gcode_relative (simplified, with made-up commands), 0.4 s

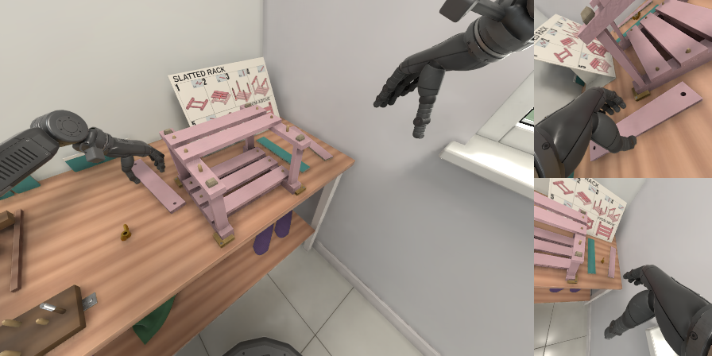R 466 -328 1088, 0 0 -100, 100 0 0, 96, tips 15 -12 123, 21 106 124, 4 106 125, -13 107 122, -28 104 102. L 651 262 833, 0 0 -100, -63 78 0, 58, tips 15 -10 124, 22 -83 126, 4 -83 125, -13 -85 121, -27 -86 109. Base. Camera 164 -15 1263, 69 -14 -71, -17 -99 3

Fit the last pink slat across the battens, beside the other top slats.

T2 G91 G1 X0.0 Y-0.1 Z-11.8 A0.0 B0.0 C0.0 S58.4
